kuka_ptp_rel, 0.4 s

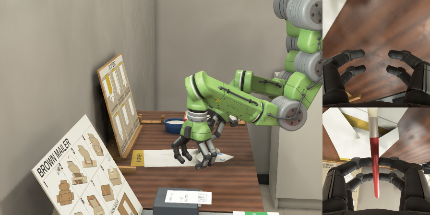R joints -50 -30 40 96 6 -75 -48, 416 112 81, 60 36 -71, -51 86 0, 8, tips 19 -13 129, 18 11 130, -18 11 130, -18 -12 130. L joints 20 -9 27 98 123 150 64, 424 309 50, 6 -5 -100, -81 58 -8, 44, tips 19 30 130, 18 -30 130, -18 -30 131, -18 30 130. Torso joints 730. Base. Camera 359 1881 617, 10 -97 -24, -99 -10 0

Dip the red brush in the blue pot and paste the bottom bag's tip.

R: PTP_REL {A1 2.41, A2 -1.17, A3 -1.23, A4 0.61, A5 0.63, A6 2.82, A7 -3.02}
R: GRIP(0.0)
L: PTP_REL {A1 -0.02, A2 0.13, A3 -0.31, A4 0.04, A5 0.24, A6 -0.31, A7 0.26}
L: GRIP(43.9)
SET_torso({t1 1.1})
